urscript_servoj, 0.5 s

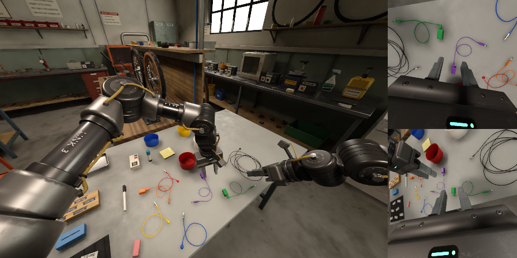R joints 112 50 -123 127 -25 -8 -52, 502 -152 171, 34 62 -71, 61 -72 -33, 28. L joints 106 6 -112 93 -60 17 -155, 514 15 112, -3 -15 -99, -44 89 -12, 42. Torso joints 738. Base. Camera 137 17 602, 81 16 -56, 19 -98 0
servoj([1.9504, 0.8662, -2.1439, 2.2252, -0.4329, -0.1420, -0.9016]) # right
rq_move(190) # right
servoj([1.8477, 0.1005, -1.9567, 1.6243, -1.0476, 0.2938, -2.6977]) # left
rq_move(158) # left
set_torso([0.738])
set_base([0.000, 0.000, 0.0000])

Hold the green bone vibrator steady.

servoj([1.7039, 1.0627, -2.1271, 2.1519, -0.1257, -0.0726, -0.4875]) # right
servoj([1.7787, -0.0935, -1.9999, 1.3122, -1.0739, 0.5100, -2.7805]) # left
set_torso([0.737])
set_base([0.000, 0.000, -0.0003])
